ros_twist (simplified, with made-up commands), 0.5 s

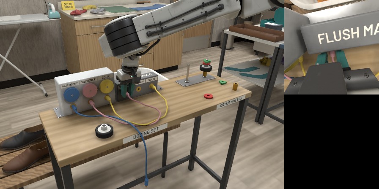R 840 127 847, 21 0 -98, 0 -100 0, 25. Camera -2 561 1342, 75 -46 -47, -52 -86 1

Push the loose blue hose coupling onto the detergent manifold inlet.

twist: {linear: {x: -0.045, y: -0.008, z: 0.046}, angular: {x: 0.02, y: 0.05, z: -0.11}}
gripper: {position: 0.025}
